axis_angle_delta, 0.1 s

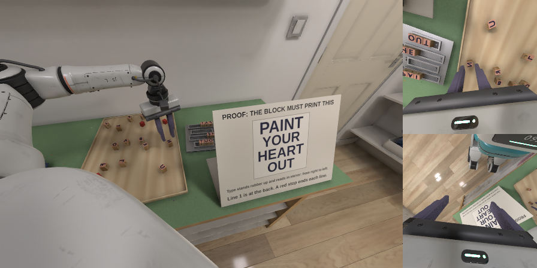R 343 -146 377, 0 0 -100, 0 100 0, 128. L 414 403 63, 1 0 -100, -93 37 -1, 31. Base. Head 34 43. Camera 139 46 465, 61 41 -68, 56 -83 0

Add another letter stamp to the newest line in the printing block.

right position: 0.0 0.0 0.0
left position: 0.0 0.0 -0.4; rotation: -0.02 0.60 0.80 0.2
base: 0.0 0.0 0.0
head: -0.2 0.0
